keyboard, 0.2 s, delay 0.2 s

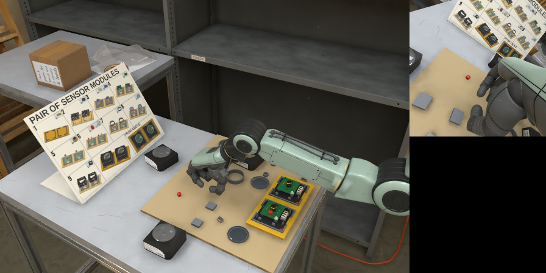R -19 771 826, -1 100 1, -78 -1 63, 9, tips 22 36 129, 24 76 131, 8 52 90, -13 48 79. Base. Camera 829, -2 58 82, 100 3 0

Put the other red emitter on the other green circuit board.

> a26 f12 w12 x1 thumb 1 1 -1 index 1 -1 0
